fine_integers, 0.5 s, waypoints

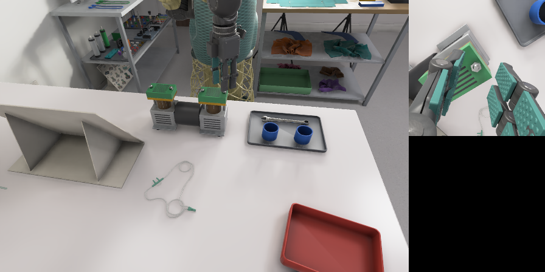R 758 75 205, 1 0 -100, 82 58 1, 40. Base. Camera 1398 125 603, -69 -14 -71, -14 99 -5
75818,7523,20501,14365,27820,117,4000,0,0,0

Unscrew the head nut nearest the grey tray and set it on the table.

75557,7668,17566,14117,27950,118,2103,23,0,3
